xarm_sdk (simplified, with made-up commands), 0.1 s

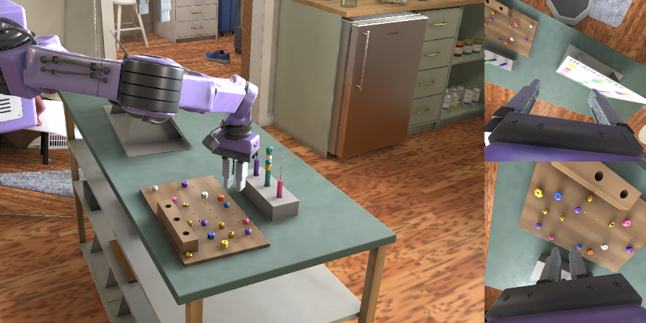R 506 -380 103, 1 0 -100, -40 92 0, 20. L 562 43 402, 0 0 -100, 0 100 0, 94. Base. Camera -214 -1242 721, 58 68 -45, 77 -64 4
right.set_servo_cartesian([506.0, -379.8, 102.5, -179.8, 0.3, -156.3])
right.set_gripper_position(182)
left.set_servo_cartesian([561.9, 42.9, 402.1, 179.8, 0.1, 179.7])
left.set_gripper_position(850)
base.move(0.0, 0.0, 0.0)

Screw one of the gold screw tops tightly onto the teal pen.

right.set_servo_cartesian([472.0, -392.4, 70.4, -179.8, 0.1, -146.3])
left.set_servo_cartesian([561.9, 43.0, 402.0, 179.7, 0.1, 179.7])
base.move(0.1, 0.1, 0.0)
